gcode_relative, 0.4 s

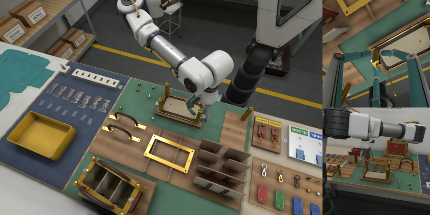R 391 -136 76, -1 -1 -100, -78 -63 1, 29, tips 0 -21 200, 18 10 199, -19 11 200. Base. Camera 773 -84 740, -44 -28 -86, -49 87 -4

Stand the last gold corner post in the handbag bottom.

G91 G1 X-0.3 Y1.4 Z37.1 A0.0 B0.0 C0.0 S29.7
